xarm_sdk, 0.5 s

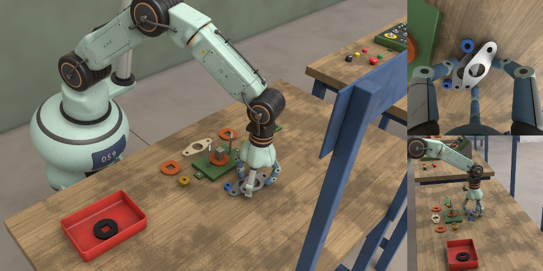R 549 77 17, -1 1 -100, 99 -17 -1, 71, tips 0 -44 147, 37 21 147, -38 22 146. Base. Camera 911 -649 791, -47 63 -61, 78 62 5
arm.set_servo_cartesian([548.6, 76.6, 16.6, -179.5, -0.2, 80.3])
arm.set_gripper_position(423)
arm.move_thumb(0.0, -43.5, 147.1)
arm.move_index(36.8, 21.2, 146.6)
arm.move_middle(-38.4, 21.8, 146.4)
base.move(0.0, 0.0, 0.0)

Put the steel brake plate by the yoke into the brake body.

arm.set_servo_cartesian([550.3, 86.4, 17.4, -177.4, -0.4, 81.2])
arm.set_gripper_position(427)
arm.move_thumb(0.0, -43.0, 147.0)
arm.move_index(37.2, 21.5, 146.6)
arm.move_middle(-38.4, 21.4, 147.0)
base.move(-0.1, 0.0, 0.0)
